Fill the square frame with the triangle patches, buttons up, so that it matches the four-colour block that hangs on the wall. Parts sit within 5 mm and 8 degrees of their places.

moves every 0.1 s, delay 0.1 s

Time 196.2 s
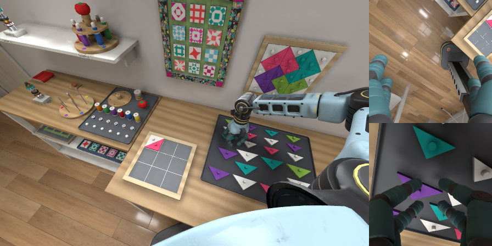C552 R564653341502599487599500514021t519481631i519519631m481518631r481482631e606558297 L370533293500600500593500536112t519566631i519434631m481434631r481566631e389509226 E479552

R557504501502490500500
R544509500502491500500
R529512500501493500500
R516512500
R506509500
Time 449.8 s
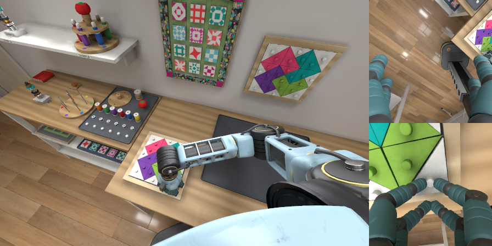C552 R485659290497599490588498452007t519488630i519512631m481506630r481495631e562597306 L370533293500600500593500536112t519566631i519434631m481434631r481566631e389509226 E479552

R502503499t500502499i500496498m500496498r500504498
R502502500t500499500i500501500m500501500r500499500
R501500500t500497500i500503500m500503500r500497500
R501498500t500495500i500505500m500505500r500495500
R501497499t500493500i500507500m500510500r500489500
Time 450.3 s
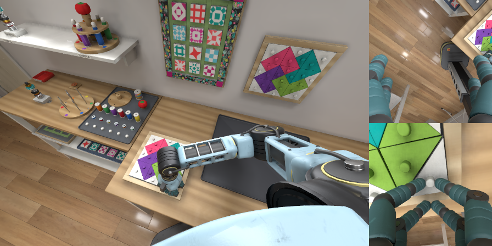C552 R485660290497599490588498452014t519485630i519515631m481509631r481492631e562597305 L370533293500600500593500536112t519566631i519434631m481434631r481566631e389509226 E479552

Rt500496500i500504500
Rt500499500m500507500r500492500
hold
hold
hold
hold
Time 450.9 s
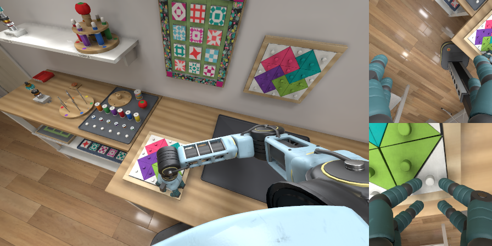C552 R485660290497599490588498452021t519481630i519519631m481519631r481481631e562597305 L370533293500600500593500536112t519566631i519434631m481434631r481566631e389509226 E479552

hold
R502500500
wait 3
R501491499
R502483500t500493500i500507500m500507500r500493500
R507475501t500481500i500519500m500519500r500481500
R514470503t500470500i500530500m500530500r500470500
R525467506t500464500i500537500m500537500r500463500
